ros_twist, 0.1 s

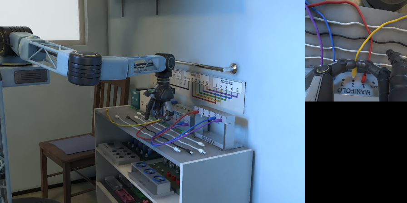R 640 -329 49, -1 1 -100, -1 100 1, 0, tips 0 -11 158, 30 95 176, 0 6 160, -30 94 177. Camera -270 -1702 491, 52 83 -21, 85 -53 0

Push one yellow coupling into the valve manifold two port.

twist: {linear: {x: 0.008, y: -0.004, z: -0.008}, angular: {x: 0.00, y: 0.00, z: 0.00}}
gripper: {position: 0.000}
thumb: {thumb_x: 0.000, thumb_y: 0.000, thumb_z: 0.000}
index: {index_x: 0.000, index_y: 0.000, index_z: 0.000}
middle: {middle_x: 0.000, middle_y: 0.000, middle_z: 0.000}
ring: {ring_x: 0.000, ring_y: 0.000, ring_z: 0.000}
